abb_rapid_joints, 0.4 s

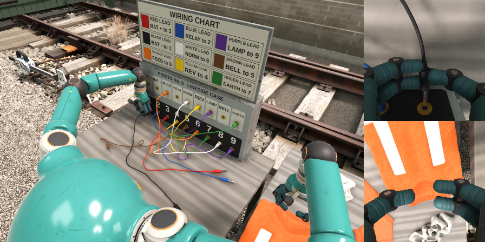R joints 104 112 -67 108 110 -98 -56, 394 -448 1034, -1 0 -100, 18 98 0, 21, tips 0 -20 129, 12 18 131, -12 19 130. L joints 103 74 -80 72 -80 85 107, 590 386 897, -1 0 -100, 7 100 0, 5, tips 0 12 128, 12 -9 130, -12 -11 131. Torso joints 413. Base. Camera -148 -446 1705, 63 48 -62, 62 -79 1
T_ROB_R: MoveAbsJ [103.7,111.7,-66.8,108.1,110.5,-98.5,-55.7], vmax, fine, tool0;
T_ROB_R: g_MoveTo 21.3;
T_ROB_R: Set_thumb [0.0,-19.8,129.5];
T_ROB_R: Set_index [11.5,18.3,130.5];
T_ROB_R: Set_middle [-11.5,18.9,130.4];
T_ROB_L: MoveAbsJ [102.8,73.7,-80.4,71.7,-80.3,85.4,106.9], vmax, fine, tool0;
T_ROB_L: g_MoveTo 4.8;
T_ROB_L: Set_thumb [0.0,12.0,128.2];
T_ROB_L: Set_index [11.5,-9.3,130.5];
T_ROB_L: Set_middle [-11.5,-10.6,130.6];
Set_torso [413.4];
Set_base [0.0,0.0,0.0];

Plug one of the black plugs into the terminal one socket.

T_ROB_R: MoveAbsJ [103.7,111.7,-66.8,108.0,110.5,-98.5,-55.8], vmax, fine, tool0;
T_ROB_R: g_MoveTo 21.1;
T_ROB_R: Set_thumb [0.0,-20.2,130.1];
T_ROB_R: Set_index [11.5,19.0,130.6];
T_ROB_R: Set_middle [-11.5,19.4,130.6];
T_ROB_L: MoveAbsJ [102.7,71.3,-79.7,67.3,-81.5,82.9,103.6], vmax, fine, tool0;
T_ROB_L: g_MoveTo 0.0;
T_ROB_L: Set_thumb [0.0,-11.0,110.8];
T_ROB_L: Set_index [11.5,11.5,116.9];
T_ROB_L: Set_middle [-11.5,11.3,116.3];
Set_base [0.1,0.0,0.0];
